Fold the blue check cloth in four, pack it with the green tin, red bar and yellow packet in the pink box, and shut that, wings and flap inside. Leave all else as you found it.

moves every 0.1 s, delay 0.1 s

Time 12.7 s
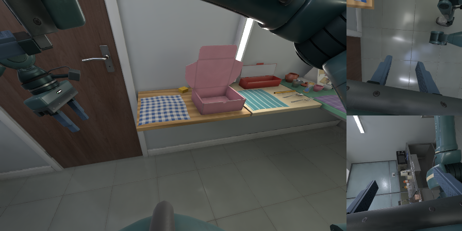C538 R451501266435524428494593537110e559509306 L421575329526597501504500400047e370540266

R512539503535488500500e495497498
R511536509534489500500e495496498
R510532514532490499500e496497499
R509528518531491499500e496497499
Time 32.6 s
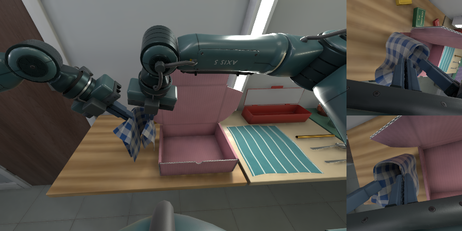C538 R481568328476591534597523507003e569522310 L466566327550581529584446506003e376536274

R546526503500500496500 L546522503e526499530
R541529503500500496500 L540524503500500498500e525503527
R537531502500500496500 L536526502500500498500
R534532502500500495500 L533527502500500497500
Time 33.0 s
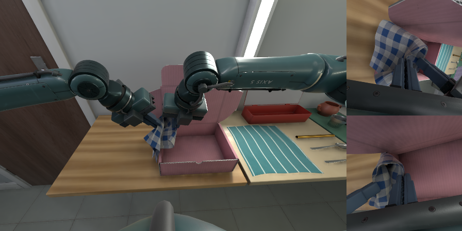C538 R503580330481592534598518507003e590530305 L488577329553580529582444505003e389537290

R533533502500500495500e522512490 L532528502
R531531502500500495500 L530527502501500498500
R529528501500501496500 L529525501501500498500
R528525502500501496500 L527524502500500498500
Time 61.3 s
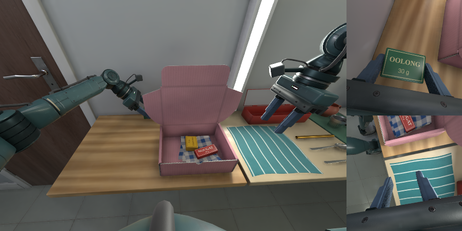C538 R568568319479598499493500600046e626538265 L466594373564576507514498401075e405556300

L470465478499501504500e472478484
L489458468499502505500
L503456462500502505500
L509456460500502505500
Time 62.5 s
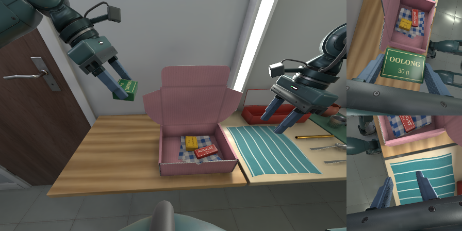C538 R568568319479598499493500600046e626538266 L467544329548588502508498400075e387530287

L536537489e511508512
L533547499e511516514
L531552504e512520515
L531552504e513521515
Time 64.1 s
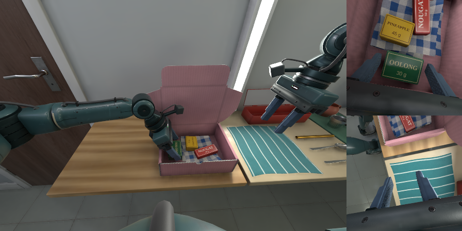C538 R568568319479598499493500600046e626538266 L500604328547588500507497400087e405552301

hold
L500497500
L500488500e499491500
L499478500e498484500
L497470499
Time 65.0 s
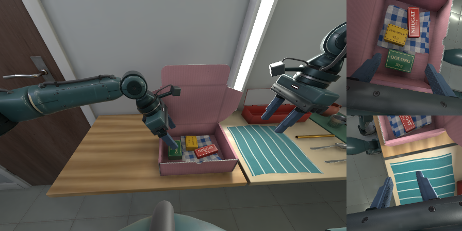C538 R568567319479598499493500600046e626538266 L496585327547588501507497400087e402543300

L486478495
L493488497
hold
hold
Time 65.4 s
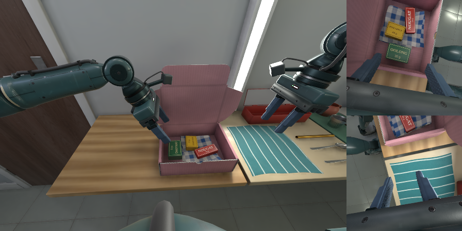C538 R568567319479598499493500600046e626538266 L492577325547588501507497400087e398539296

hold
hold
B495496500
B488489501
B479481502
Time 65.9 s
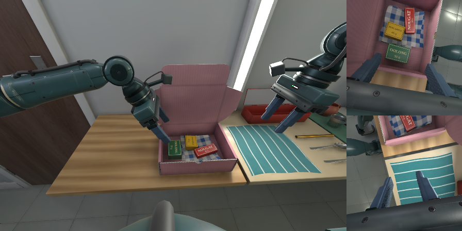C538 R569567319479598498493500600046e626538266 L492578325547588500507497400087e397539297

B472474503
B467470503
B464467503
B465468503
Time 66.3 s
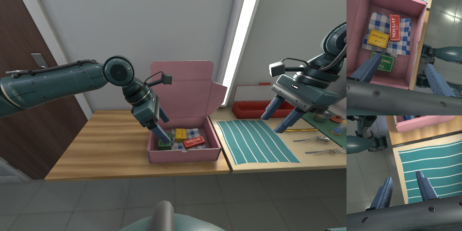C538 R568567319479598498493500600046e626538266 L492578325547588500507497400087e398539296

B468471503
B473475503
B479481502
B488489501
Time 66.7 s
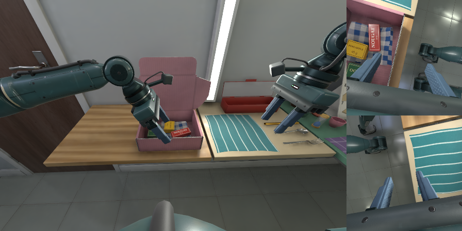C538 R568567319479598499493500600046e625538267 L492578325547588501507497400087e396539298

hold
hold
hold
hold
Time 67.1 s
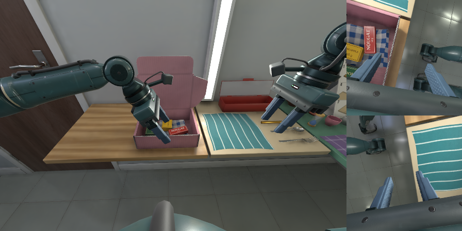C538 R568567319479598499493500600046e626538265 L492578325547588500507497400087e398539296

hold
R491496514500500500496 L487491512500500502490
R481492529500500500490 L473481524500500504478
R471489543 L462474533500500504500
R468487548500500500494 L458472536500501505474
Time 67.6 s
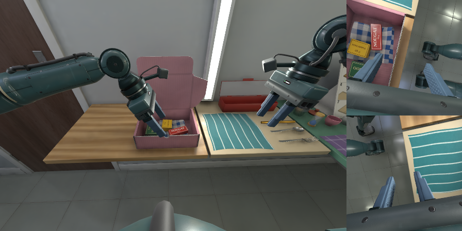C538 R565565325479598498493500600036e623536272 L486574330545589501507497400077e397538296

R466486551 L457470538501501506500
R466486552e458482542 L457470538501501506477e506482500
R466486553 L457471539501500506500e510481502
R466486552501501500500 L458472540500500507487e517482505
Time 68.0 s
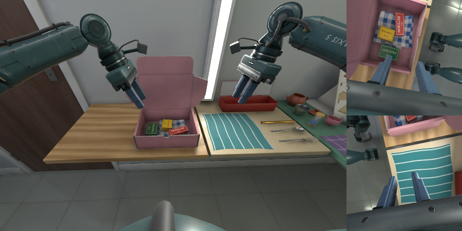C538 R549559349479598498493501600030e602527296 L466559348537593500505498400038e398530295

R467487550 L462477542500500507500e526482510
R470488547501501500500 L467483543501500508500
R474489541 L475492539501500509500
R478491535501501499500 L485500535501500508500
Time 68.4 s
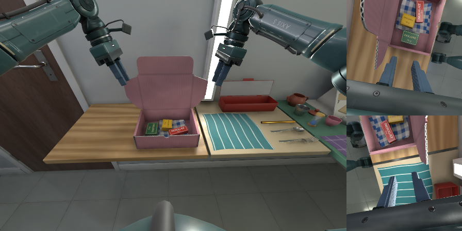C538 R537554367479598498494501600030e583524306 L451551363529596500505499400030e407525299

R486494523 L493505524501500506500
R493497511 L498503512501500504500
hold
hold
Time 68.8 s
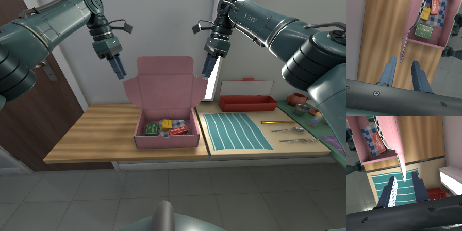C538 R530551378480598498495500600030e564522311 L447551373521598501505500400030e423523303

hold
hold
R500510499501500501497 L504511501499500500497
R499520498 L508521502
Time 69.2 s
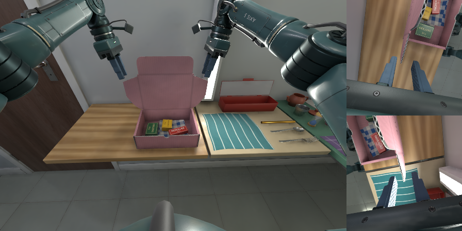C538 R530551378480598499495500600030e564522311 L447551373521598501505500400030e423523303

R498525499 L509526502500501500497
R496522500 L505522500
R497513500 L502514500500500500500
R500505500
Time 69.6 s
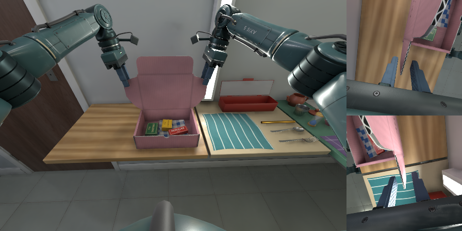C538 R529560377479598500494499600030e570526311 L450560374521598501504500400025e420528304

L501500500
R500500500500500500497 L500499499500500500497
hold
R499500500500500500497 L500500500500500500497
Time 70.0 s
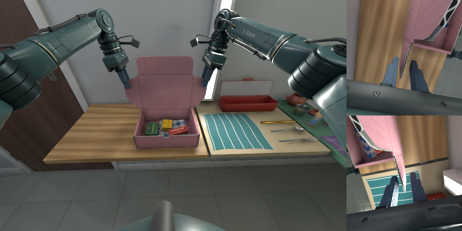C538 R529561377479598500495499600024e571527311 L450562374521598500505499400022e420528304

hold
R500500500500500500497 L500500500500500500497
hold
R500500500500500500497 L500500500500500500497
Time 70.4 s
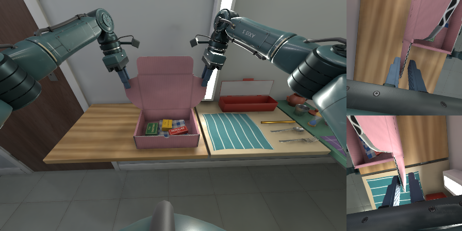C538 R529562377479598500495499600018e571527311 L450562374521598500505499400016e420528304

hold
R500500500500500500497 L500500500500500500497
hold
R500500500500500500497 L500500500500500500497
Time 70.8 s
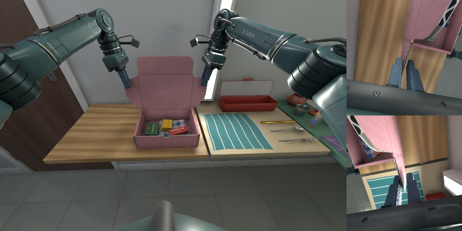C538 R529562377479598500495499600012e571527311 L450562374521598500505499400010e420528304

hold
R500499500500500500497 L500500500500500500497
hold
hold
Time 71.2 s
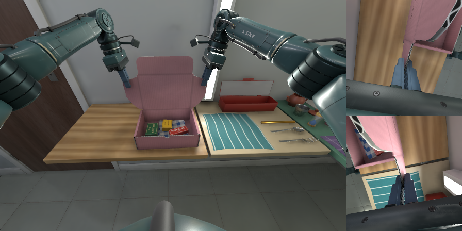C538 R529561377479598499495499600003e570527311 L450562374521598500505499400002e420528304

hold
hold
L500500500500500500507
hold
R500499501
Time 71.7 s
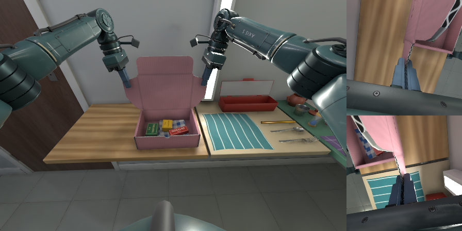C538 R529561377479598499495500600003e570527311 L450562374521598501505500400002e419528304

hold
hold
R500499500 L500500500500500500507
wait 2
R500500493502512500500 L501499493502489500500
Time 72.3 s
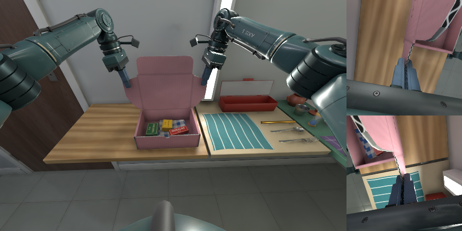C538 R529561377479598499495500600003e570527311 L450562374521598501505500400003e419528304

R499501485505523501500 L502499486504478500500e461497485
R498501481506528502500 L503500481506472499500
R497501481506529502500 L504500482506471498500
R495503482506530503500 L506502483506470498500
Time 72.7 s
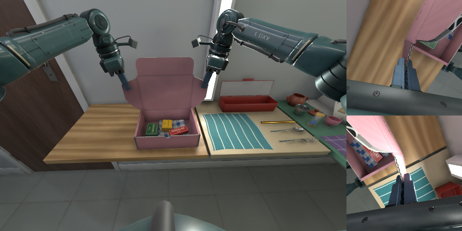C538 R528562372480597512527493596003e582526307 L451562368519597514536507407003e407528299

R494503483506529504500 L507502483506470497500
R493504483506530505500 L509503483506470496500e483495487
R492504484505530505500 L510503485506471496500
R491505485505530506500 L511504486506471495500
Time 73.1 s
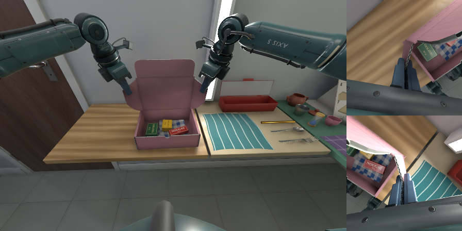C538 R526563364484594531570488571003e594525301 L454563361512594532576512436003e395526292

R490505487505529506500e501491496 L512505488506471494500
R489505488506529506500 L512505489506471494500
R488505489506529507500 L513504489506471493500
R488505491505528508500 L514505491506472492500
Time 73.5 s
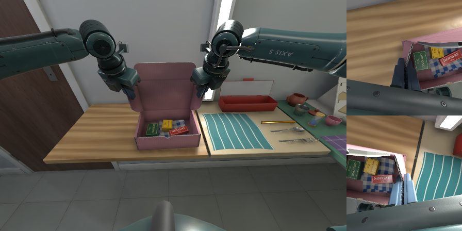C538 R523565359491590543592491539003e594522300 L458565356505590543595509469003e394525291

R487505492505528509500 L514505493506472492500e510494505
R487505493505528509500 L514505494506472491500e513492506
R487505494506527509500 L514505495507473491500e514496508
R491507493509518507500 L510508493509483494500e507501505
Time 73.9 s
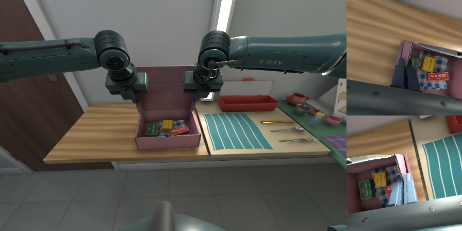C538 R518567355499585553600503498003e590520301 L463567353496585552599498512003e397523292

R496511490512507504500 L506511490512494497500e498504500
R499514488515501501500 L504514488515500500500
R499517487517499500500 L503517487517501501500
R499519488518499500500 L502519488518501501500
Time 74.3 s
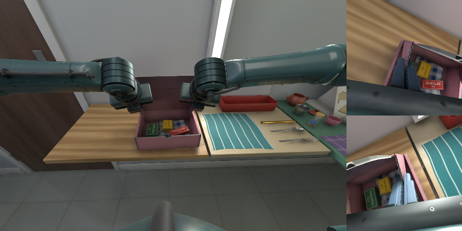C538 R517572350501570571599511488003e590521302 L465572348492570570597490521003e397525293

R498520489518499500500e494509507 L502520489518501500500
R498518491516499500500 L502519491516501500500
R498517493515499500500 L502518492514501501500
R499514495512500500500 L503515494512501501500e509512509
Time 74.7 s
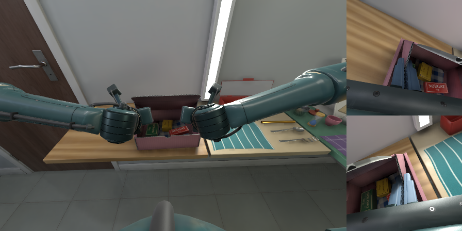C538 R517579346500552585599515491003e588525304 L465579344491553585597486519003e397530294

R498511497509500500500 L503512496509501500500
R498506499505499499500 L502507498505501500500
R498503500 L502504500
L502502500
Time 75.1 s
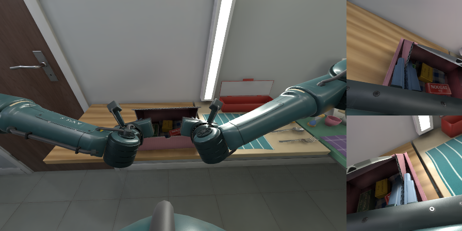C538 R517583345499542591598516493003e585530307 L465583343491542590597484517003e400535297

hold
R498500501500500499519
hold
hold
R500500501
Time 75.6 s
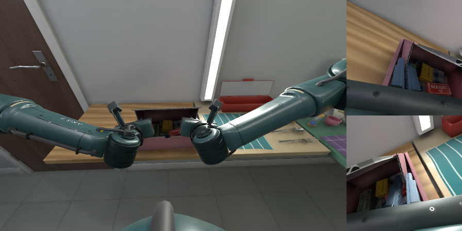C538 R516583345499542591598516493013e585530307 L465583343491542590597484517003e400535297

hold
R500499499
R500498496
R500495489
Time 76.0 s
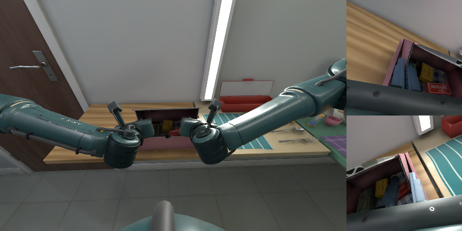C538 R517583345500542591599516493022e585530307 L465583343491542590597484517003e400535297

R500491482
R500490481
R500492485499500500503e497493499
R506494492488502503500e515491490
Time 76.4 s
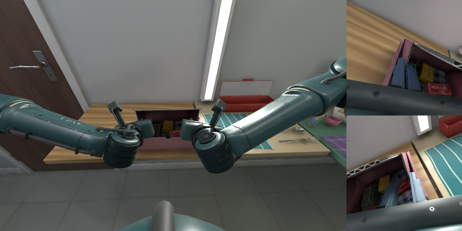C538 R517580338500542591599516493022e584529307 L465583343492543590598485516003e400535297

R513494496475504508505e537491478
R519493498467505512500e547494470
R519492497466504514500e544497468
R515492497469502520500e542509468
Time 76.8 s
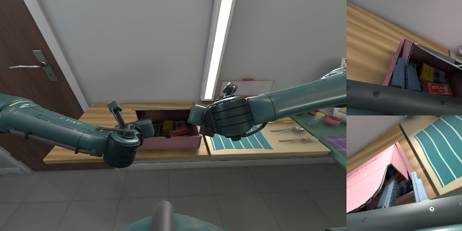C538 R522577336497571570595523481028e596526299 L465583343492543590598485516003e400535297

R510494497473500527503e543520466
R508496498476499531500
R508495499478499533500
R508494499478499533500
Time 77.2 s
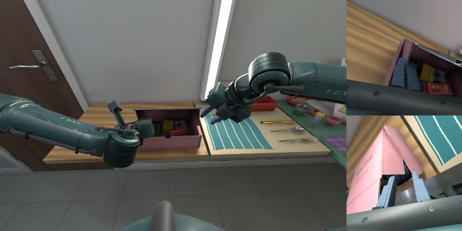C538 R527573335458584535577553465031e617535282 L465583343492543590598485516003e400534297

R506492499478498533503
R502490499479497533500
R499488499482496534500
R494486499486494536500
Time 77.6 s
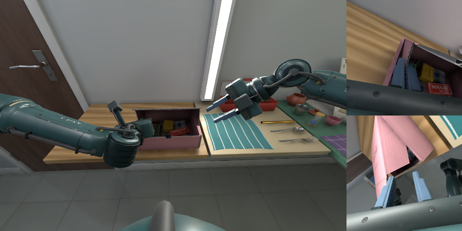C538 R529569335425565513552570451034e622542275 L465583343492543590598485516003e400534297

R490484499489493538500
R486483500491493538500
R485483500492493537500
R490487500495496526500
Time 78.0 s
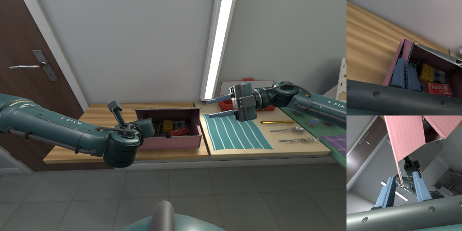C538 R525563335402517498515580442034e622552274 L465583343492543590598485516003e400534297

hold
hold
hold
hold
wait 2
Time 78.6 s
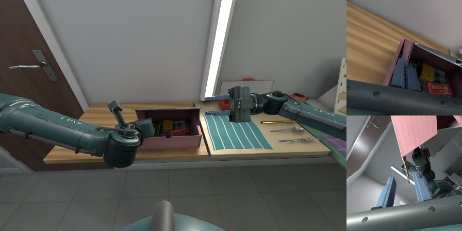C538 R523561335400501495504580440034e621557276 L465583343492543590598485516003e400534297

R499501499
hold
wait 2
R493501497499499501496
R485502495
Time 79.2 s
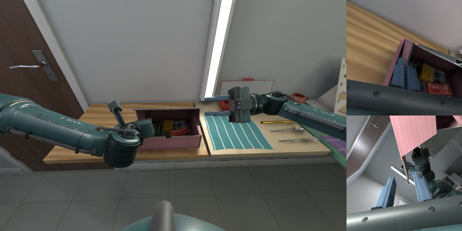C538 R523561335400501495504580440034e621558276 L465583343492543590598485516003e400534297

R481502495500499501496
R482501498500500501497e495500508
R489500499
R496499500
